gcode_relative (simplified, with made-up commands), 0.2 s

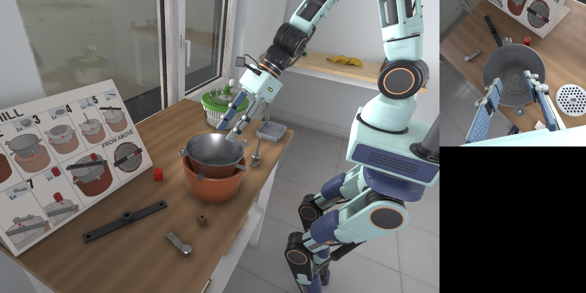R 424 312 196, 33 43 -84, 79 -61 0, 50. Base. Camera 176 896 547, 35 -76 -55, -88 -46 8

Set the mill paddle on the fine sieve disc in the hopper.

G91 G1 X-7.0 Y-23.3 Z3.1 A0.6 B-0.2 C1.4 S45.9
